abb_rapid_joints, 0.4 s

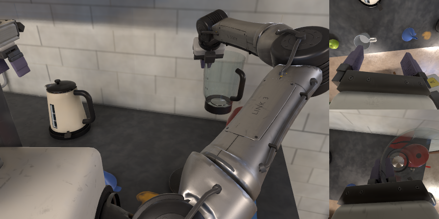R joints 126 44 -125 77 -83 58 29, 689 -371 1263, 57 -3 -82, 2 -100 5, 11. L joints 107 44 -84 89 -76 96 21, 566 238 1278, 13 -18 -98, -46 -88 10, 94. Torso joints 392. Base. Camera -153 -225 1550, 87 0 -50, 0 -100 0
T_ROB_R: MoveAbsJ [125.6,44.3,-124.5,77.5,-83.2,57.8,28.8], vmax, fine, tool0;
T_ROB_R: g_MoveTo 10.8;
T_ROB_L: MoveAbsJ [107.4,44.4,-84.0,89.3,-75.8,95.6,21.1], vmax, fine, tool0;
T_ROB_L: g_MoveTo 94.0;
Set_torso [391.7];
Set_base [0.0,0.0,0.0];

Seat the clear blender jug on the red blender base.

T_ROB_R: MoveAbsJ [125.6,44.2,-124.7,76.2,-83.7,58.4,28.0], vmax, fine, tool0;
T_ROB_R: g_MoveTo 0.0;
T_ROB_L: MoveAbsJ [107.4,44.4,-84.0,89.1,-75.8,95.5,21.0], vmax, fine, tool0;
Set_base [-0.2,0.0,0.0];
